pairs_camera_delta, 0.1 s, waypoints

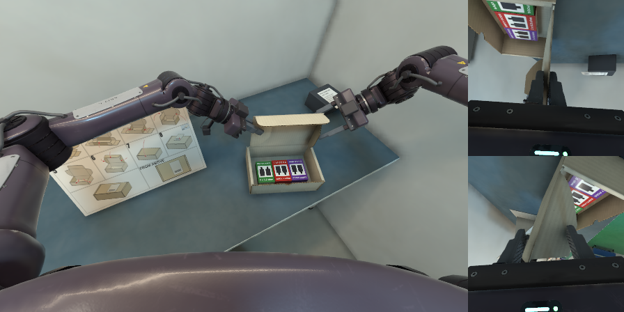R 263 -93 591, -75 40 52, 35 92 -19, 60. L 80 -85 602, 82 30 49, -4 -82 57, 7. Base. Head 0 56. Camera 1419, 0 -55 -83

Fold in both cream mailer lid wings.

R: position x=-12 y=-2 z=+13 rotation rx=-17.2 ry=+4.2 rz=+12.8 grip=-40 | L: position x=+0 y=+0 z=+2 rotation rx=+0.1 ry=-0.5 rz=-0.1 grip=-7 | base forward=+0 left=-1 turn_left=+0.0 | head pan=-0.3 tilt=+0.0
